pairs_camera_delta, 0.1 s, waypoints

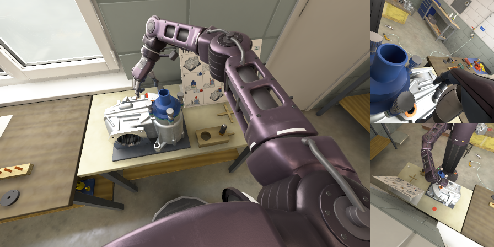R -145 -131 568, 0 55 84, -73 57 -37, 56, tips 13 1 104, 15 86 104, 4 53 97, -8 34 55, -18 33 50. Base. Head -20 57. Camera 1351, 0 -55 -84

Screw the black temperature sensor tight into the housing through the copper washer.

position x=+0 y=+0 z=-1 rotation rx=+0.2 ry=+0.1 rz=+0.0 grip=+25 thumb thumb_x=+0 thumb_y=-11 thumb_z=+0 index index_x=+4 index_y=+3 index_z=+0 middle middle_x=+1 middle_y=+31 middle_z=+8 ring ring_x=+0 ring_y=+0 ring_z=+0 little little_x=+0 little_y=+0 little_z=+0 | base forward=+0 left=+0 turn_left=+0.0 | head pan=+0.3 tilt=+0.0
